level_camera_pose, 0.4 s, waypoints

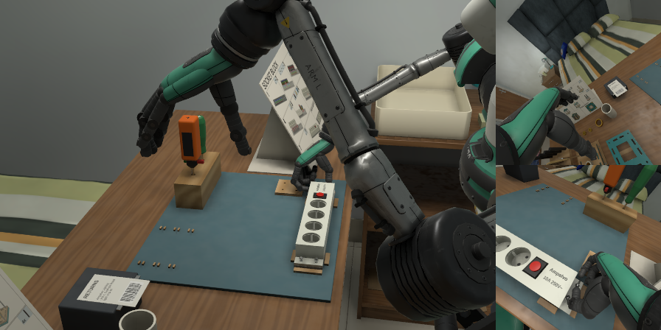R 147 754 1316, 12 93 -35, -98 16 8, 11, tips 18 28 107, 17 65 108, 6 43 74, -10 40 66, -21 39 60. L -73 313 678, 0 100 1, 98 0 -20, 96, tips 15 12 123, 21 -106 124, 4 -106 125, -13 -107 122, -28 -104 102. Base. Camera 775, -1 45 89, 100 3 0
R537689579512593465402516508011t500500500i500500500m500500500r500500500l500500500 L482578420500600501598500480096t500500500i500500500m500500500r500500500l500500500 B500500500

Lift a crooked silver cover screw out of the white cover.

R537689579511593465402515509006t500504500i501495500 L482578419500600500598500480096
